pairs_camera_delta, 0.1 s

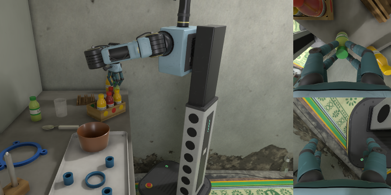R 359 356 1613, 17 96 24, -57 29 -77, 112, tips 19 -66 131, 19 66 131, -19 66 131, -19 -66 131. L -197 -88 1358, -3 93 38, -76 -27 59, 13, tips 19 14 131, 19 -15 131, -19 -15 131, -19 15 131. Base. Camera 1359, 3 -93 -38

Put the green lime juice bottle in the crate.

R: position x=+0 y=+0 z=+0 thumb thumb_x=+0 thumb_y=+0 thumb_z=+0 index index_x=+0 index_y=+0 index_z=+0 middle middle_x=+0 middle_y=+0 middle_z=+0 ring ring_x=+0 ring_y=+0 ring_z=+0 | L: position x=+0 y=+3 z=+1 rotation rx=+0.1 ry=+0.0 rz=+0.1 grip=-9 thumb thumb_x=+0 thumb_y=-5 thumb_z=+0 index index_x=+0 index_y=+5 index_z=+0 middle middle_x=+0 middle_y=+5 middle_z=+0 ring ring_x=+0 ring_y=-5 ring_z=+0 | base forward=+0 left=+0 turn_left=+0.0
